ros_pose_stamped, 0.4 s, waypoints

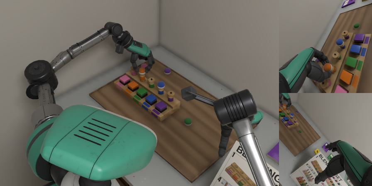R 418 -112 360, 0 -1 -100, 91 42 0, 96, tips 15 -12 123, 21 106 124, 4 106 125, -13 107 122, -28 104 102. L 562 486 109, 1 0 -100, -87 50 -1, 24, tips 15 -26 125, 24 -65 126, 6 -66 125, -10 -41 59, -22 -40 54. Base. Camera -60 -443 1009, 40 61 -68, 83 -56 -2
right_pose: {position: {x: 0.4179, y: -0.1121, z: 0.3605}, orientation: {x: 0.540, y: 0.841, z: -0.002, w: 0.003}}
right_gripper: {position: 0.0960}
right_thumb: {thumb_x: 0.0149, thumb_y: -0.0120, thumb_z: 0.1231}
right_index: {index_x: 0.0211, index_y: 0.1056, index_z: 0.1242}
right_middle: {middle_x: 0.0039, middle_y: 0.1063, middle_z: 0.1253}
right_ring: {ring_x: -0.0125, ring_y: 0.1067, ring_z: 0.1216}
right_little: {little_x: -0.0281, little_y: 0.1044, little_z: 0.1022}
left_pose: {position: {x: 0.5620, y: 0.4864, z: 0.1088}, orientation: {x: -0.502, y: 0.865, z: -0.003, w: 0.005}}
left_gripper: {position: 0.0240}
left_thumb: {thumb_x: 0.0151, thumb_y: -0.0262, thumb_z: 0.1245}
left_index: {index_x: 0.0237, index_y: -0.0647, index_z: 0.1258}
left_middle: {middle_x: 0.0064, middle_y: -0.0656, middle_z: 0.1253}
left_ring: {ring_x: -0.0096, ring_y: -0.0412, ring_z: 0.0591}
left_little: {little_x: -0.0215, little_y: -0.0401, little_z: 0.0540}
base: {forward: 0.0000, left: 0.0000, turn_left: 0.000}

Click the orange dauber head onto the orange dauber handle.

right_pose: {position: {x: 0.4181, y: -0.1121, z: 0.3601}, orientation: {x: 0.541, y: 0.841, z: -0.002, w: 0.002}}
left_pose: {position: {x: 0.5624, y: 0.4866, z: 0.1013}, orientation: {x: -0.502, y: 0.865, z: -0.003, w: 0.005}}
left_thumb: {thumb_x: 0.0149, thumb_y: -0.0257, thumb_z: 0.1246}
left_index: {index_x: 0.0237, index_y: -0.0654, index_z: 0.1257}
left_middle: {middle_x: 0.0064, middle_y: -0.0665, middle_z: 0.1252}
left_ring: {ring_x: -0.0095, ring_y: -0.0414, ring_z: 0.0598}
left_little: {little_x: -0.0212, little_y: -0.0401, little_z: 0.0540}
